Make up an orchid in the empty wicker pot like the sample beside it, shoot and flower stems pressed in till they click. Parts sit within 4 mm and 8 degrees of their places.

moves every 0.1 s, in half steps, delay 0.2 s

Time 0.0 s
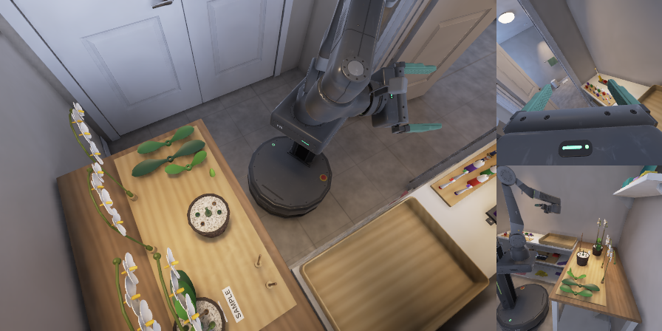C563 R600594344599507511507540409110e568543416

hold
B501505500
B505517500
B510532500
B513545500
R505502493 B515552500
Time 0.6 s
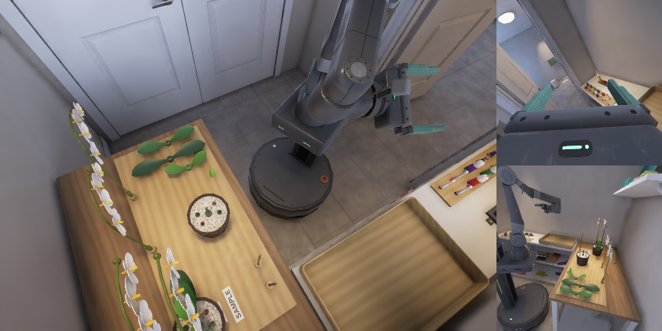C563 R602594341599507511507540409110e569543413

B515552500
B514545500
B510533501
B505518501
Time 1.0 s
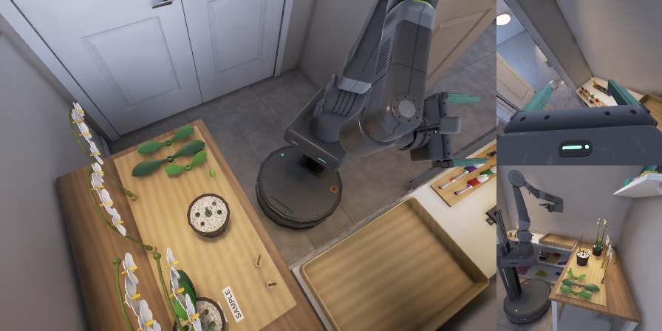C563 R616594322599507511507540409110e582543396

hold
hold
hold
hold
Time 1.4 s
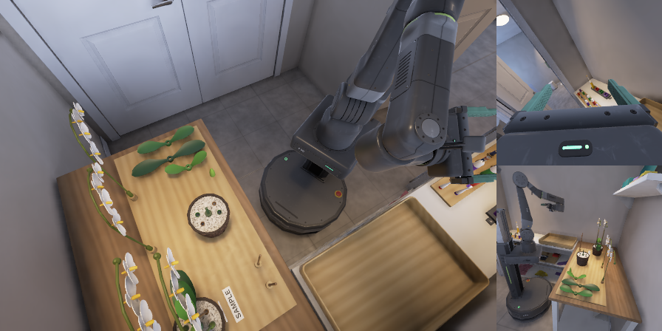C563 R620594316599507511507540409110e588543388

hold
hold
hold
R485506497498506501460
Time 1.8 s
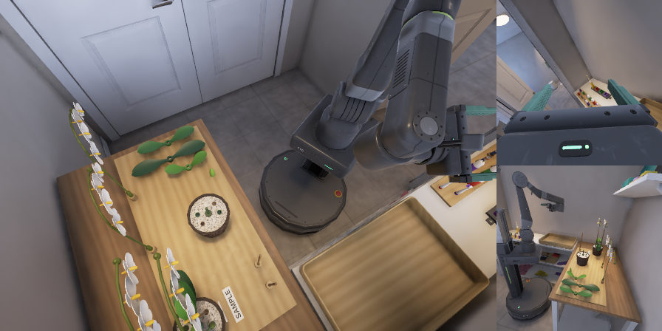C563 R620594317599507511507540409110e587543388

R468514489497514502460
R447524481497524505460
R432532475496532508460
R422536476495534509471
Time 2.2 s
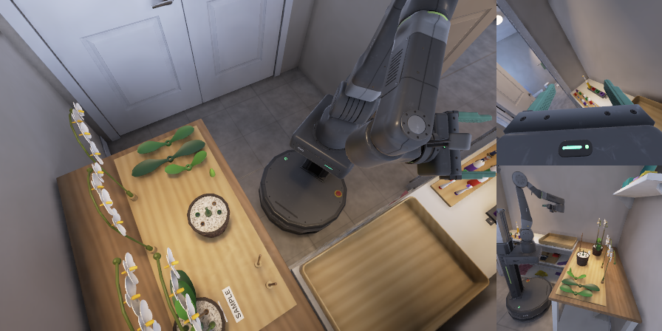C563 R615596315600509504500539408084e587543388

R420536480496534511500
R418538481498536510500
R416538485498536510500
R414538489499536511500
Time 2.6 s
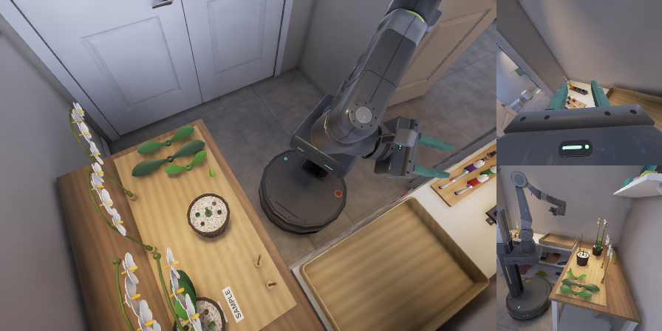C563 R598604310597515479475535410044e586543388

R414538492500534513500
R412538496500534513500
R409540498500534513500
R407540503502536512500
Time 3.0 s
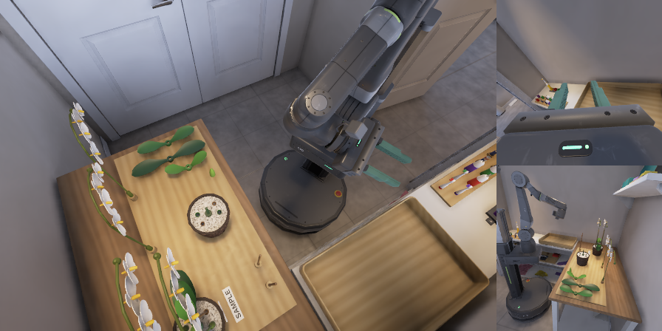C563 R580612308586522455450532419044e585543387

R407540505503536513500
R405540509503534513500
R403540513504534512500
R401540518507536512500
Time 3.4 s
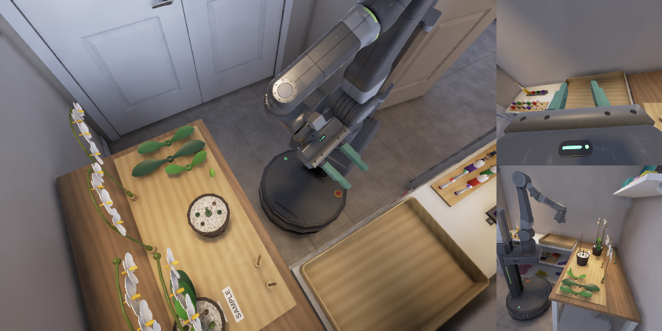C563 R560621309570530435428527436044e582544386

R402540522507536512500
R403540526507534512500
R401542530507534512500
R402542535509534511500
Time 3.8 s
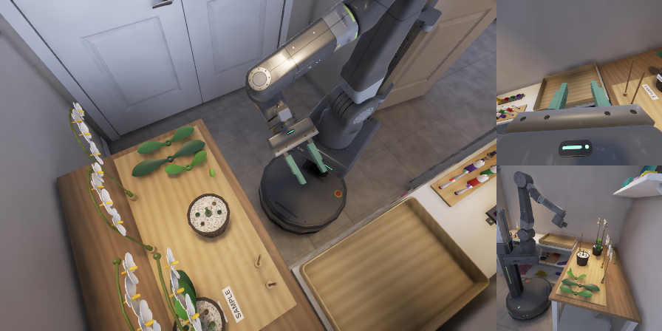C563 R539629313548537421413523457044e577544385

R403542539509534511500
R403540542510534510500
R405540545510534510500
R407540547509534508500
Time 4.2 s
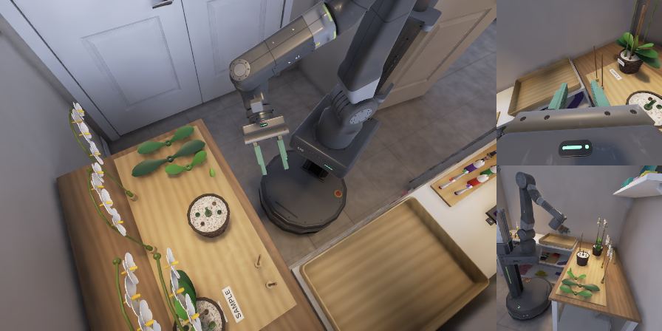C563 R518638321525545414403517481044e570545385

R408540551511534507500
R407540554511532507500
R411538556511532507500
R414538559512532506500
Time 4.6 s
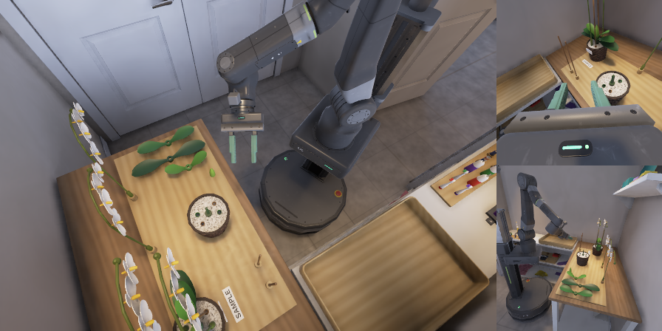C563 R495648333499553415401512509044e560547386

R415538560512532506500
R416540565512532506500
R417540566511534504500
R420540567511534504500
